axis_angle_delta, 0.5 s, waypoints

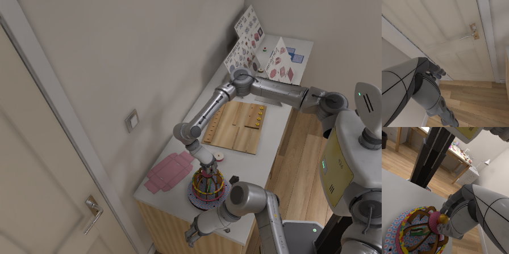R 594 -135 214, 0 0 -100, -83 56 0, 23, tips 15 31 134, 25 70 135, 6 70 135, -11 44 71. L 569 250 414, 0 0 -100, -96 -29 0, 104, tips 9 10 133, 25 -112 135, 6 -113 135, -11 -113 131. Base. Camera 531 625 1310, 11 -68 -73, -99 -8 -7

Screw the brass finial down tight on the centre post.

right position: 0.0 0.0 0.0; rotation: -0.56 -0.78 -0.27 0.1; gripper: 0.5; thumb: 0.1 1.3 -0.3; index: 0.0 -0.7 -0.1; middle: 0.0 -0.8 -0.2; ring: 0.0 0.0 -0.1
left position: 0.0 0.0 0.0
base: 0.0 0.0 0.0
